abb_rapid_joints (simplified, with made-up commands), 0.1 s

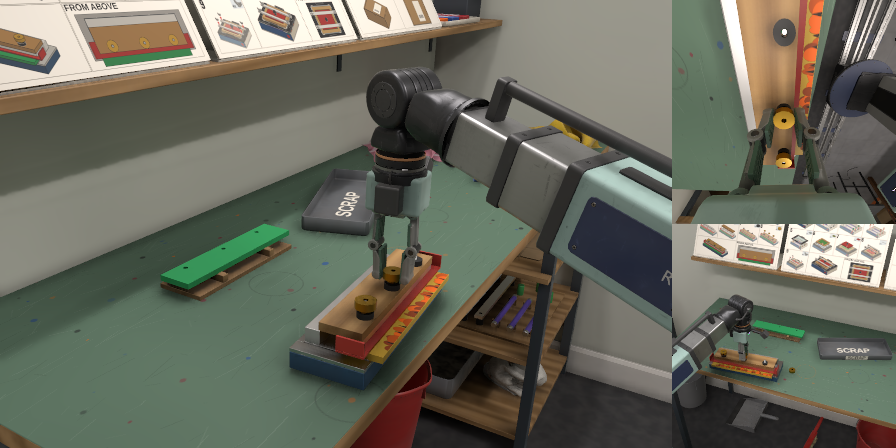R joints 18 104 55 55 0 -104 -116, 574 -174 95, 0 0 -100, -99 -13 0, 25. Torso joints 495. Base. Camera 235 565 469, 47 -81 -36, -86 -51 3
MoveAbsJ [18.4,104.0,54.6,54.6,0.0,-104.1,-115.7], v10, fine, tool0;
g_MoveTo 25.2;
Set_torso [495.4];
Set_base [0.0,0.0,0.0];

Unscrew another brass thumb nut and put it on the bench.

MoveAbsJ [18.5,104.2,54.2,54.2,0.3,-104.0,-153.2], v20, fine, tool0;
g_MoveTo 20.5;
Set_base [0.0,0.1,0.0];
